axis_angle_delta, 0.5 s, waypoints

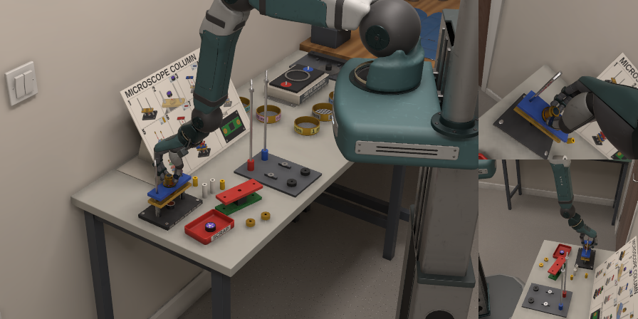R 563 -251 108, 2 0 -100, 88 -48 2, 19, tips 15 28 124, 24 62 126, 6 61 126. Base. Camera 172 1423 1220, 10 -84 -53, -99 -12 0

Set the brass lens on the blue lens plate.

position: 0.0 0.0 -0.4; rotation: 0.48 -0.14 -0.86 2.2; gripper: 0.5; thumb: 0.1 1.0 -0.2; index: -0.1 -0.5 -0.1; middle: 0.0 -0.4 -0.2
base: 0.0 0.0 0.0
